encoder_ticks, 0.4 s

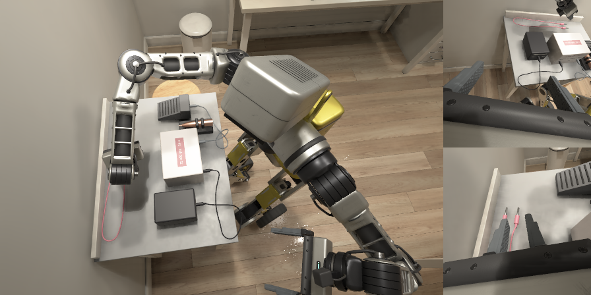R joints 107 19 -128 84 -88 111 158, 457 -270 118, -17 -78 -60, -98 21 0, 28. L joints -27 61 79 142 -61 87 -4, 271 284 279, 57 -55 -61, -68 -73 2, 110. Torso joints 326. Base. Camera 395 217 903, -25 -34 -91, -85 53 3
3271,2261,592,3005,1050,3312,3841,28,1735,2741,2943,3659,1357,3038,2007,110,326,0,0,2048

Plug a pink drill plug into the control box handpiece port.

3197,2290,560,2864,1066,3311,3847,28,1735,2742,2943,3658,1356,3038,2007,110,326,0,0,2048
